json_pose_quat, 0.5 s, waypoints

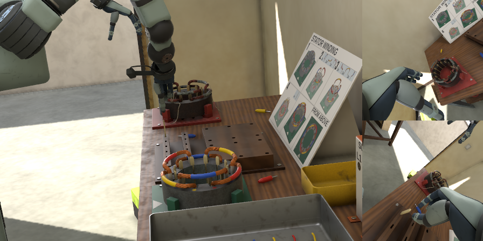R 421 -74 131, -2 -1 -100, 35 94 -2, 8, tips 12 25 105, 13 54 105, 5 37 62, -8 34 55. L 424 236 297, 1 0 -100, -100 0 -1, 81, tips 13 10 103, 18 -89 104, 3 -89 105, -11 -90 102. Base. Camera -48 -1507 574, 32 89 -31, 92 -37 -10
{"right": {"position": [0.421, -0.074, 0.131], "rotation": [0.010, -0.177, -0.984, 0.007], "gripper": 0.008, "thumb": [0.012, 0.025, 0.105], "index": [0.013, 0.054, 0.105], "middle": [0.005, 0.037, 0.062], "ring": [-0.008, 0.034, 0.055]}, "left": {"position": [0.424, 0.236, 0.297], "rotation": [0.003, -0.707, 0.707, -0.003], "gripper": 0.081, "thumb": [0.013, 0.010, 0.103], "index": [0.018, -0.089, 0.104], "middle": [0.003, -0.089, 0.105], "ring": [-0.011, -0.090, 0.102]}, "base": [0.000, 0.000, 0.000]}

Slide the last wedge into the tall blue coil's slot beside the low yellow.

{"right": {"position": [0.423, -0.064, 0.086], "rotation": [0.009, -0.160, -0.987, 0.003], "index": [0.012, 0.053, 0.105]}, "left": {"position": [0.424, 0.235, 0.297], "rotation": [0.004, -0.707, 0.707, -0.002]}}
